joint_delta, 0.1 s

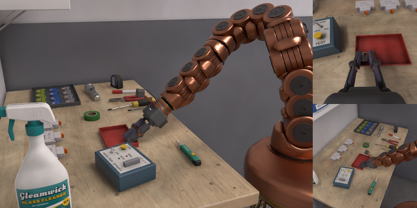R joints -6 8 32 36 11 -7 87, 547 203 26, 55 56 -62, 71 -71 0, 22. Torso joints 569. Camera 118 972 472, 38 -86 -35, -91 -41 1

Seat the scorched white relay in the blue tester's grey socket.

R496501497499487500517500 T499
